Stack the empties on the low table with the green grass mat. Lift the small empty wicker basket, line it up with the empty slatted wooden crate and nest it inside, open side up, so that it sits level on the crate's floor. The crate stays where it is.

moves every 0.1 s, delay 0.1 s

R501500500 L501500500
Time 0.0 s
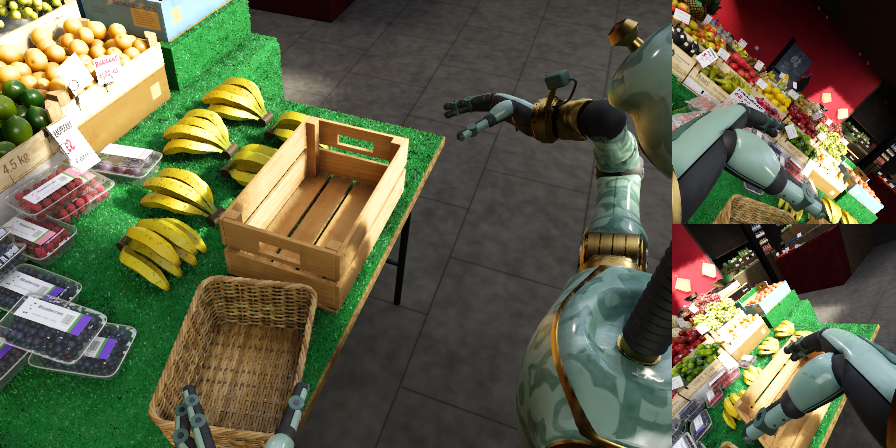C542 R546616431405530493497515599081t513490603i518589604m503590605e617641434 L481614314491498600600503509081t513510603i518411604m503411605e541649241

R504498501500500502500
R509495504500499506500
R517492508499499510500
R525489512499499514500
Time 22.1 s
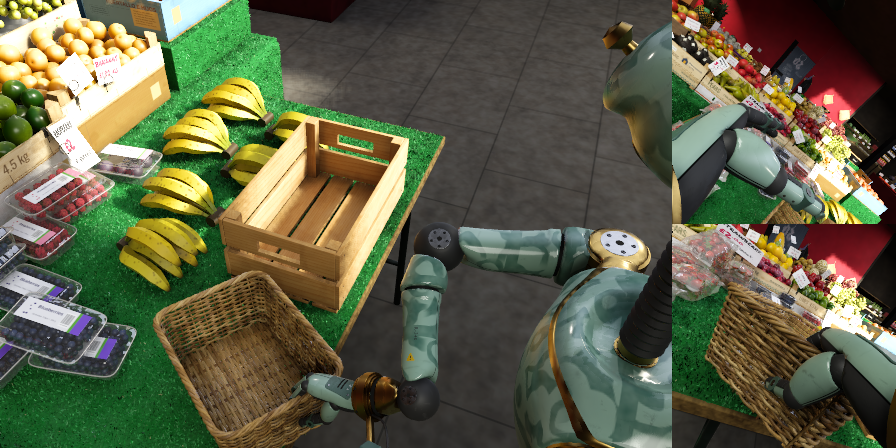C542 R488695355454588495427465559001t517533602i519549605m504544602e539645392 L479614293491498600600503509081t513510603i518411604m503411605e544656242

R500453504t495517493i499487494m500499500e503470504
R501451503t496516493m500500499
R501452502t495515494i502488495m500501500
R501455500t494514494i501489495
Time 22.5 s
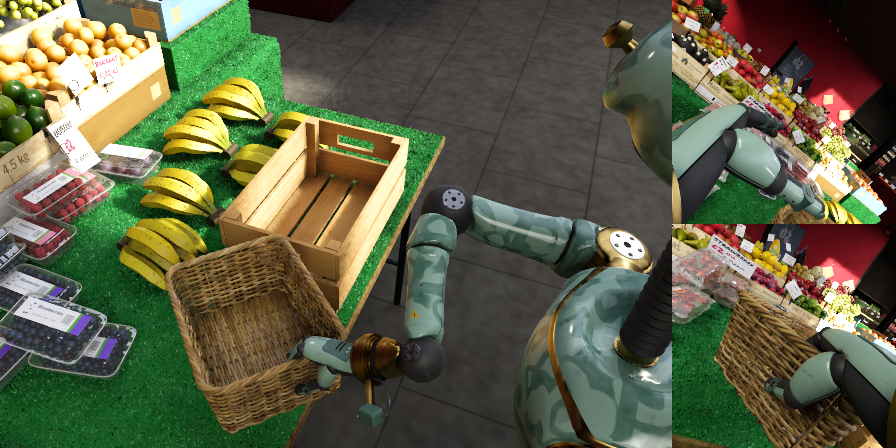C542 R488674356454589495427465559002t517532603i516549605m504545602e541630396 L479614293491498600600503509081t513510603i518411604m503411605e544656242

R501461500m500500501
R501468500i500489496m500499500
R501476501t494516493
R501483501
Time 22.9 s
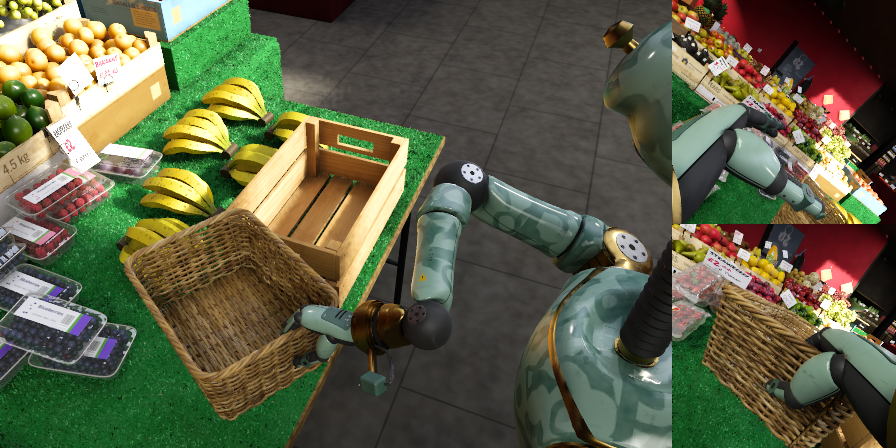C542 R487659356454589495427465559003t514532603i518549605m503546603e544620397 L479614293491498600600503509081t513510603i518411604m503411605e544656242

R501491501
Rt497515493i499491496e498504498
hold
Rt499515494i499492497
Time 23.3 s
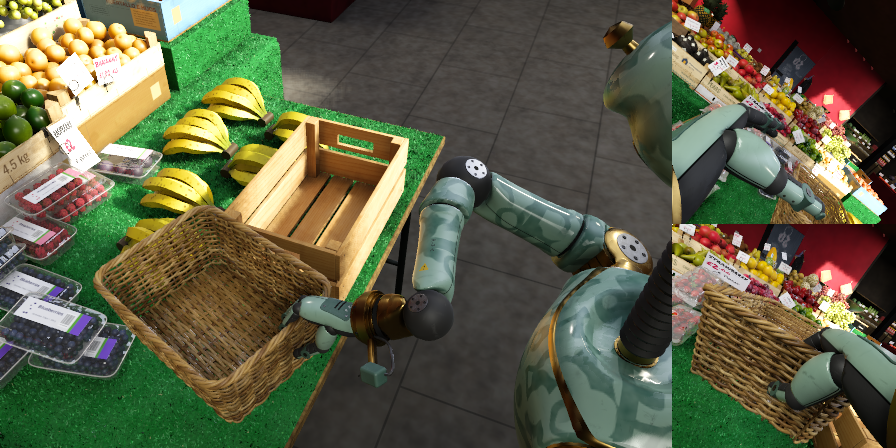C542 R487656356454589495427465559004t512531603i518548604m503547604e545619397 L479614293491498600600503509081t513510603i518411604m503411605e544656242

R502498501t500518493i499492497m500497498
R502494501501500502500t501519492i499491496
R502488502
R502481506501501502500t502519492
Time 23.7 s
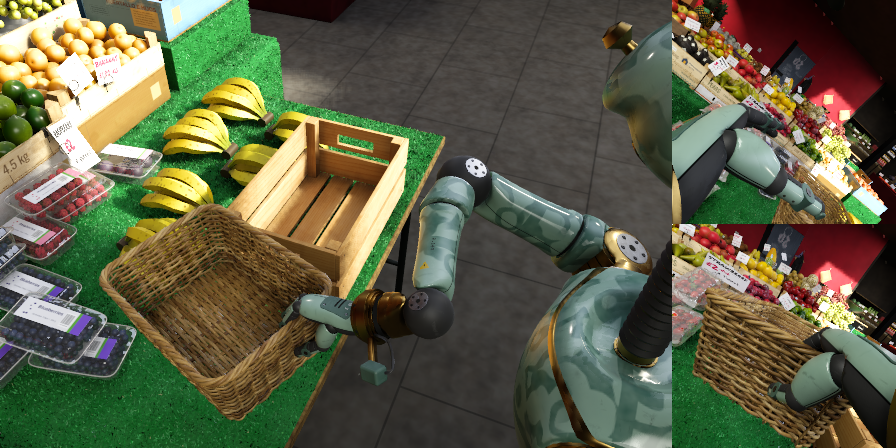C542 R487655356454588495427465559004t511530603i517548604m503546603e545619397 L479614293491498600600503509081t513510603i518411604m503411605e544656242

R502477512501503502500t502520492
R501477522502507502500
R501478531502510502500
R500483540501513502500
